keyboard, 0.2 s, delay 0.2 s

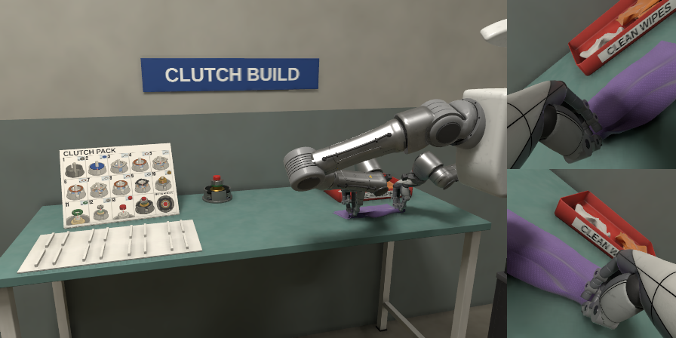R 581 538 1466, 0 100 1, -24 -1 97, 0, tips 18 45 133, 26 60 135, 6 61 135, -11 46 60. L 383 537 1418, 0 100 0, 24 0 -97, 1, tips 17 -42 133, 25 -59 135, 7 -58 135, -11 -46 60. Base. Camera 564, 0 25 97, 100 0 0

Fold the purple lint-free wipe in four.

R> d14 w4 L> d14 w4 x1
